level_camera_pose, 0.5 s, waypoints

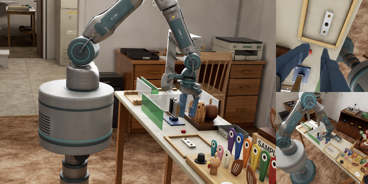R 242 546 1648, -7 100 -3, -95 -7 -31, 34. Base. Camera 658, 2 26 96, 100 -7 0
R560637662493600497405493469034 B500500500

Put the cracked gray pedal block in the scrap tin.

R556627704499600500405499469034
